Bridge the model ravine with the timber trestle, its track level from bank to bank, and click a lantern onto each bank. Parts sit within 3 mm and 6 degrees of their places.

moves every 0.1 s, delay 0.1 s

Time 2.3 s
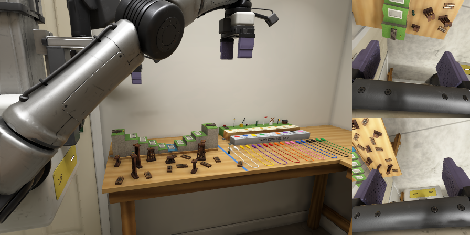C513 R538490409500600500523500403094e484476358 L450513493499600500524500403094e371483507

hold
R500499500 L500499500
R500495500e500495500 L500495500e500495500
R500489500e500488499 L500489500e500489500
R500484500e500482499 L500484500e500483500
R500480500e500481501 L500480500e500480500
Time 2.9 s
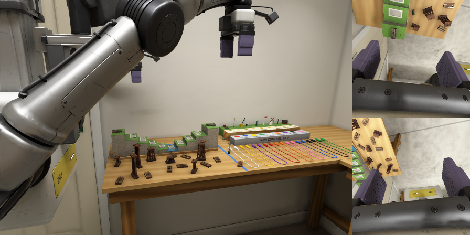C513 R538486409500600500523500403094e484472358 L450510493499600500524500403094e371479507

R500476500e501482504 L500476500e500478499
R501473500e501484507 L500473500e500477498
R501476500e501482504 L500476500e500478499
R500480500e500479500 L500479500e500479500
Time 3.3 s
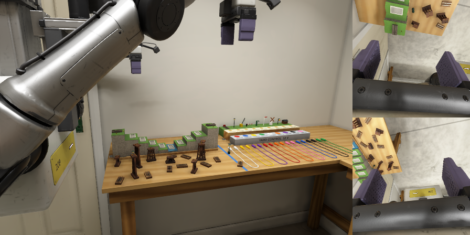C513 R538476409500600500523500403094e484465360 L450499493499600500524500403094e371469507

R500480500e500479500 L500481500e500480500
R500479500e500479501 L500479500e500479500
R500480501e500479499 L500480500e500479500
R500480500e500479499 L500480500e500479500
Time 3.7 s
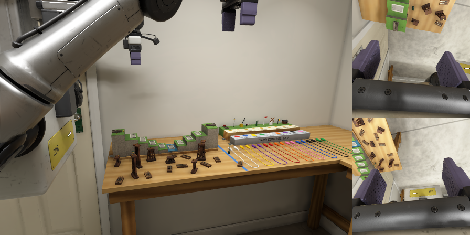C513 R538468409500600500523500403094e484458360 L450492493499600500524500403094e371463507

R500479500e500480501 L500479500e500479500
R500479500e500479500 L500479500e500480500
R500479500e500479500 L500479500e500479500
R500479500e500479500 L500479500e500479500
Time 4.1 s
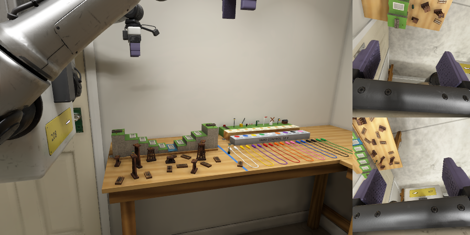C513 R538458409500600500523500403094e484447360 L450482493499600500524500403094e371452507

R500479500e500479501 L500479500e500479500
R500480500e500479500 L500479500e500480500
R500480500e500479499 L500480500e500480500
R500480500e500480500 L500480500e500480500
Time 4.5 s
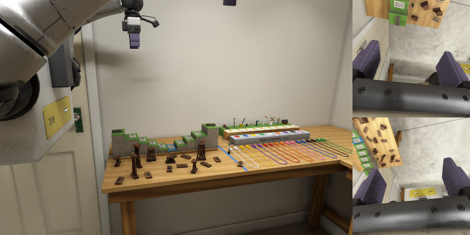C513 R538450409500600500523500403094e484440360 L450474493499600500524500403094e371445507

R500480500e500480500 L500480500e500480500
R500480500e500480500 L500480500e500480500
R500480500e500479499 L500481500e500480501
R500482500e500477497 L500483500e500481501
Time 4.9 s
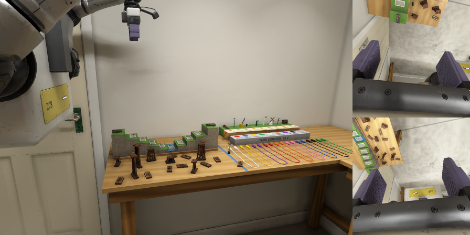C513 R538440409500600500523500403094e484429360 L450464493499600500524500403094e371434507

R500486500e500475493 L500486500e500482502
R500491500e500481494 L500490500e500487502
R500495500e500492498
hold
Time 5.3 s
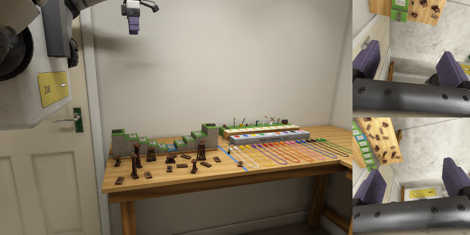C513 R538435409500600500523500403094e484421358 L450459493499600500524500403094e371429507

hold
hold
hold
hold
B501500504
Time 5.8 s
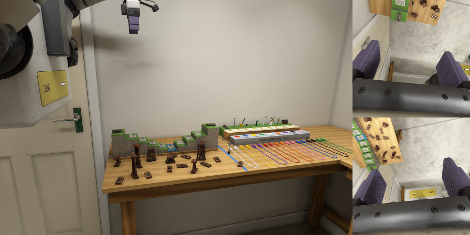C513 R538435409500600500523500403094e484422358 L450459493499600500524500403094e371429507

B503500511
B505500520
B507500529
B509500537
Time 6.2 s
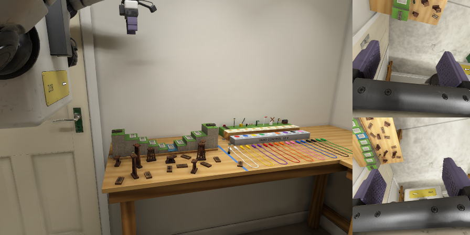C513 R538435417500600500528500404094e486422363 L445459496499600500529500404094e366429506

B512499545
B514498552
B516498559
R500500500 B518498565
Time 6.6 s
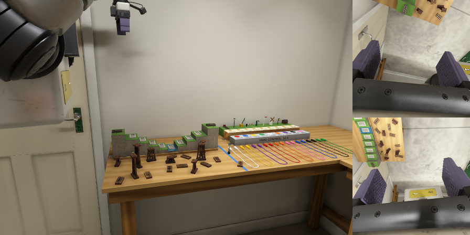C513 R536435438500600500543500410094e493422377 L432459502500600500543500410094e352429500

B519496570
B520494574
B521493577
B522492581
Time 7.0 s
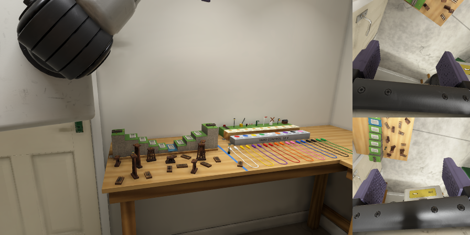C513 R528435467500600500561500421094e500422398 L413459507500600500562500421094e335429487

B523490583
B522488584
B521487583
B520486582
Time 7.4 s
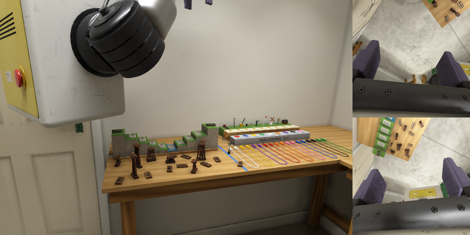C513 R514435494500600500579500439094e503422420 L392459505500600500579500439094e322429467

B518485580
B516485577
B515485574
B513486570
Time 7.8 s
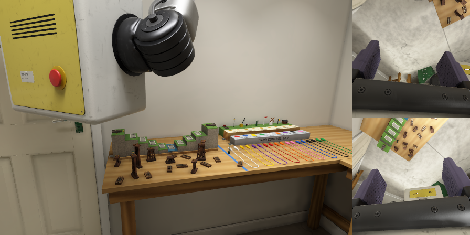C513 R497435512500600500590500456094e503422435 L376459497500600500590500457094e316429448

B511486564
B509487558
B507489551
B505490543
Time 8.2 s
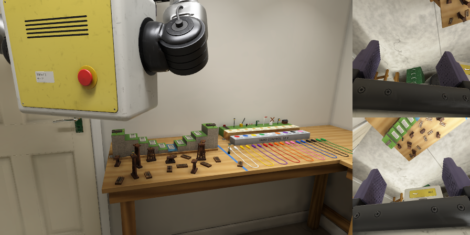C513 R480435523500600500596500474094e499422449 L363459486500600500597500474094e313429426

B504492535
B504494527
B502496519
B500498510
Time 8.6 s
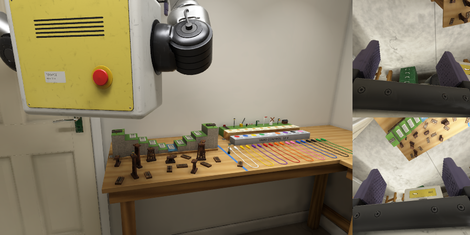C513 R469435527500600500599500484094e495422457 L357459478500600500599500484094e313429411

hold
hold
hold
hold
hold
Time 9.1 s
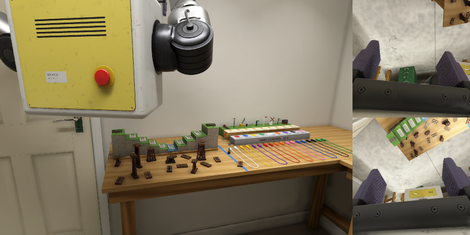C513 R468435527500600500599500484094e495422457 L357459477500600500599500485094e313429410

R500503501500501500500
R501510502498502499500
R503520504497505497500
R503531506496507495500
R504542507494509493500e508513512
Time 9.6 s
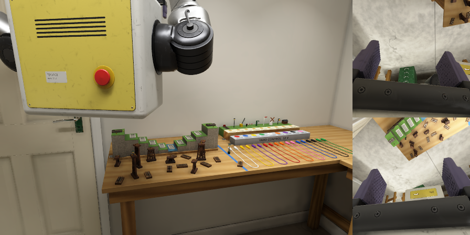C513 R469441528503600497598497479094e496423459 L357459477500600499599500485094e313429410

R504552507494511492500e511517515
R505560505494512490500e512519515
R504567501494512489500e512522516
R502574497495512488500e513525517
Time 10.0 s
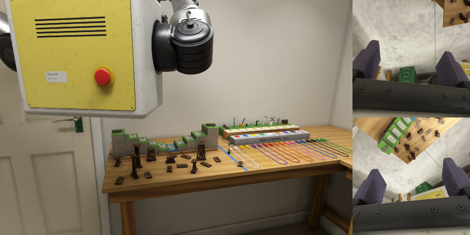C513 R471464531515598487592481464094e501431465 L357459477500600499599500485094e313429410

R501577492497511487500e514527517
R500579487499509487500e515530517
R497579481501508488500e516533516
R494577475503506490500e517535515
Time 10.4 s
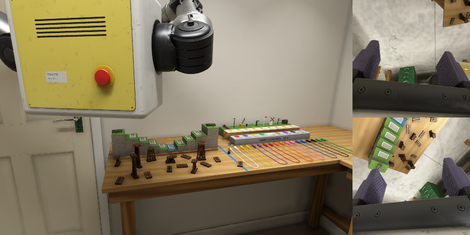C513 R471498527531593480580464452094e507444473 L357459477500600500599500485094e313429410

R490574469505505493500e517536514
R487569464507504496500e517537512
R485563460508503499500e516538510
R483556457508503502500e516539508
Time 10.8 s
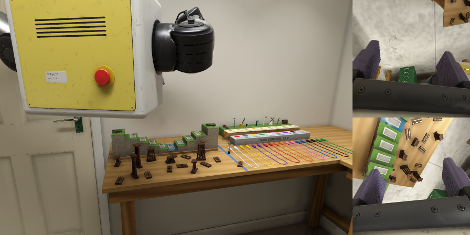C513 R467529513538591485573461444094e514460478 L357459477500600499599500485094e313429410

R480547455508503506500e515538506
R479539454508503509500e514536504
R479532455507504510500e514534502
R479525456505505512500e511534501
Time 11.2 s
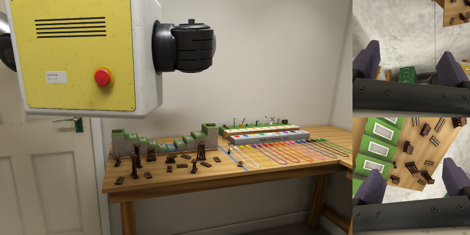C513 R458548493529596495573475437094e520476480 L357459477500600499599500485094e313429410

R481518459504505513500e511530499
R483512462503504512500e510525498 Le501502501
R485509466502504511500e509524498
R487504473501504510500e506517498
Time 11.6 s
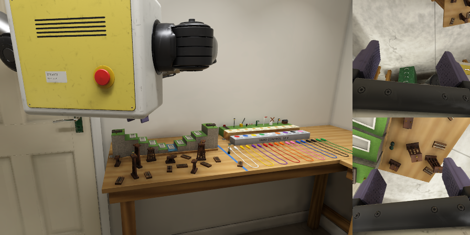C513 R450555476511599500572492431094e524487479 L357459477500600499599500485094e313429410

R491503479500503508500e505514498
R494501485500502506500e503511498
R497500492
hold
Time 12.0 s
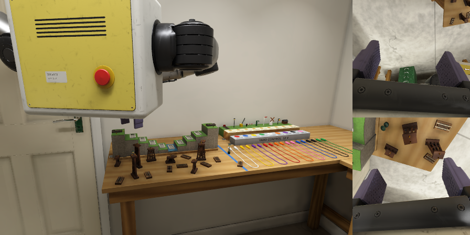C513 R447556467500600500569500428094e526492479 L357459477500600499599500485094e313429410

hold
hold
R499507501500500500460
R499516501500500501460
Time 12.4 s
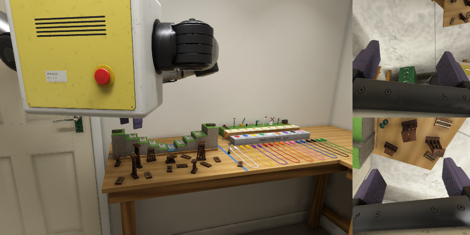C513 R447557467500600500569500428094e525492479 L357459477500600500599500485094e313429410

R499524500500500501460
R501529500
R500524500500500500460
R500517499500500500461
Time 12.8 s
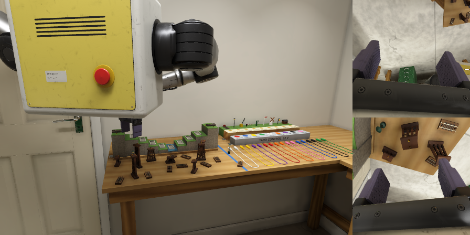C513 R447567467500600500569500428077e525498478 L357459477500600499599500485094e313429410

R500510500
R500507500
hold
hold
